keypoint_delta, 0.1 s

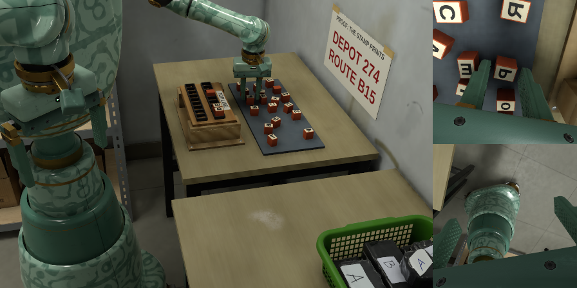R -206 406 517, 0 100 0, -66 0 -75, 110. L 119 729 1254, 0 100 -1, -100 0 -6, 34. Base. Camera 760, 1 59 81, 100 -2 0

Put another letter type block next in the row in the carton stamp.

R500500500 L499505499536500503468500499
